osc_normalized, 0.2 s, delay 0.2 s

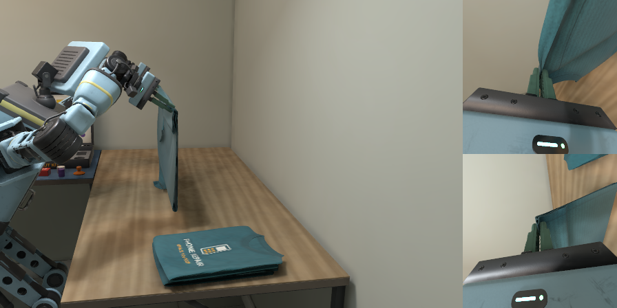R 563 -315 1223, 83 0 -56, -56 0 -83, 4. L 561 315 1226, 83 1 -55, -55 -1 -83, 5. Base. Camera 435 -1766 1425, 22 95 -24, 98 -22 3

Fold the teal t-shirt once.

[0.089, 0.000, -0.082, -0.006, 0.023, 0.002, 0.96, 0.087, -0.002, -0.082, 0.001, 0.013, -0.001, 1.00, 0.000, 0.000, 0.000]
